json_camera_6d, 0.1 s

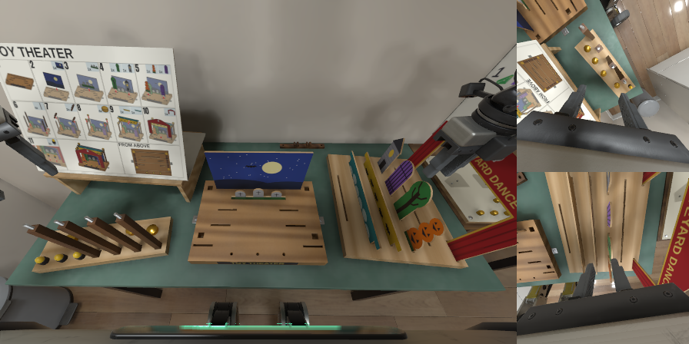R 382 -4 402, 0 63 77, 100 -7 6, 30. L -374 12 301, 0 62 79, -71 56 -44, 60. Base. Head 0 52. Camera 527, 0 -61 -79
{"right": {"position": [0.382, -0.004, 0.402], "rotation": [-0.096, -0.771, 0.629, 0.995, -0.072, 0.063], "gripper": 0.030}, "left": {"position": [-0.374, 0.012, 0.301], "rotation": [0.708, 0.557, -0.435, -0.707, 0.558, -0.436], "gripper": 0.060}, "base": [0.000, 0.000, 0.000], "head": [0.001, 0.909]}

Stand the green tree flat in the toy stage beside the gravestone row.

{"right": {"position": [0.399, 0.012, 0.419], "rotation": [0.064, -0.782, 0.620, 0.998, 0.053, -0.036], "gripper": 0.029}, "left": {"position": [-0.374, 0.012, 0.301], "rotation": [0.708, 0.557, -0.435, -0.707, 0.557, -0.436], "gripper": 0.060}, "base": [0.000, 0.000, 0.000], "head": [0.001, 0.908]}
